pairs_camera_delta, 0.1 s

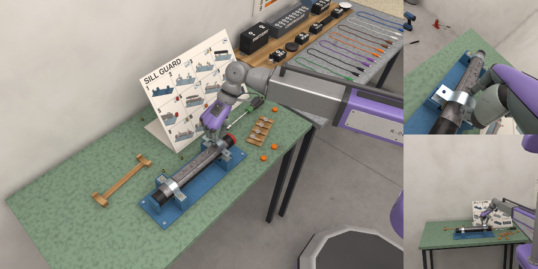R 50 15 1059, 4 66 75, -70 55 -45, 2, tips 15 31 122, 15 65 123, 7 33 70, -8 28 64, -17 31 56. Base. Camera 929, -2 -66 -75

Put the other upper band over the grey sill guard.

position x=+0 y=+4 z=+5 rotation rx=+0.1 ry=+1.8 rz=-1.6 grip=-2 thumb thumb_x=+1 thumb_y=+17 thumb_z=-7 index index_x=+3 index_y=-16 index_z=-5 middle middle_x=+0 middle_y=+0 middle_z=+1 ring ring_x=+0 ring_y=+0 ring_z=-1 little little_x=+1 little_y=+0 little_z=+1 | base forward=+0 left=+0 turn_left=+0.0
